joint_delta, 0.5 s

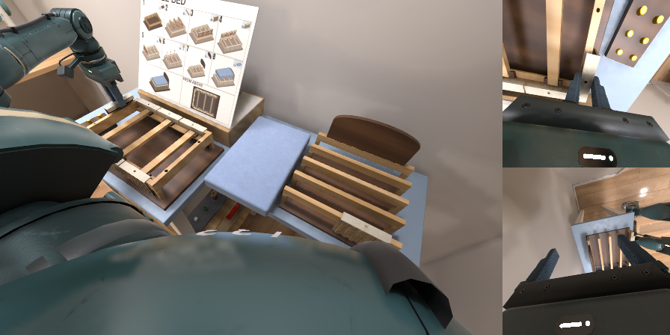R joints 134 25 -130 58 131 -97 -69, 548 -258 350, 0 -1 -100, -100 0 0, 110. L joints 80 85 -81 57 90 -88 150, 352 697 99, 1 0 -100, 2 100 0, 20. Torso joints 364. Base. Head 31 52. Camera 94 39 465, 53 32 -78, 52 -85 0

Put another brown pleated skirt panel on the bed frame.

L490504496520504511516480 B500500500
